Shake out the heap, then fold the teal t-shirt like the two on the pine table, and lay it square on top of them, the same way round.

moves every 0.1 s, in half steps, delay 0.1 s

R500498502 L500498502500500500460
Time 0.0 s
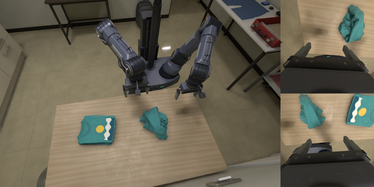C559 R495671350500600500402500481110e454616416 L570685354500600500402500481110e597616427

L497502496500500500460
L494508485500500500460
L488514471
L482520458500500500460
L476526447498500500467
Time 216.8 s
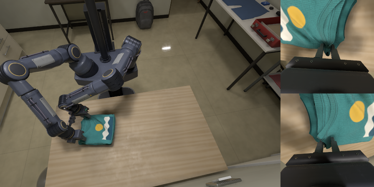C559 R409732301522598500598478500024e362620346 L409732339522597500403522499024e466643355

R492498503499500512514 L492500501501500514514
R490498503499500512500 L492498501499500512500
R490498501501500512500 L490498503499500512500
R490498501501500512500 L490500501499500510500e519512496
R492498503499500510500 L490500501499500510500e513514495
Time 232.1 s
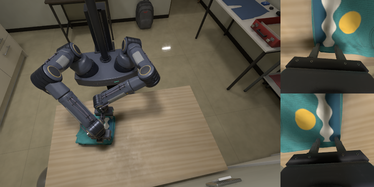C559 R444731302500600500600500500050e398622341 L444732338500600500400500499050e511638358

L502504500
hold
L500500502
hold
L502502502
hold
hold
L500502502
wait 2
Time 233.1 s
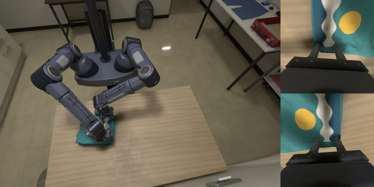C559 R444732302500600500600500500050e398622341 L444732338500600500400500499050e511638358

hold
L502502502
R502502500 L504502502
R504502500 L506502501
R506502503 L506502501
R506502503 L506502503
R506502503 L508502503
R506502503
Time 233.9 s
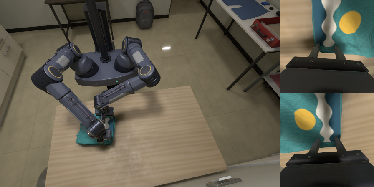C559 R445732302500600499600500500050e399622341 L444732338500600500400500500050e511638358

R506502503 L508502503
R506500503 L508504503
R504502502
hold
L504502500
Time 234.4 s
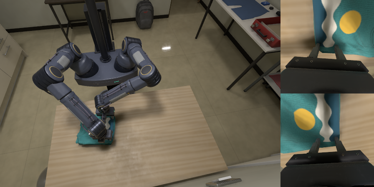C559 R446732302500600499600500500050e400623341 L445732338499600500400499500050e512638358

hold
hold
L504502502
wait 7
R502494502 L504494502
R502484502 L504484502
R500472504 L502472502
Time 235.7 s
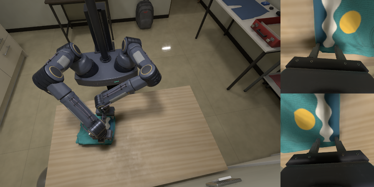C559 R446730302500600500600500500050e400622342 L446731338500600500400500499050e513636359

R500462504500500500530 L500462500498500500530
R502452502 L500452502
R502446502 L504448504e513474513
R506446501 L506448505e515478514
R510448501 L510448505
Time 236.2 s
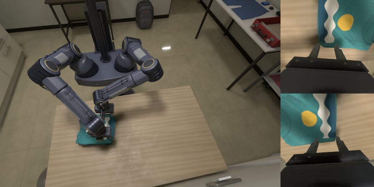C559 R447718302500600499600500500074e398615345 L446718339500600499400500499061e515629362

R514448501 L513448507
R518448500 L517450510
R522450500 L519450512
R524450500 L521452512e524478522
R524454500 L521456510
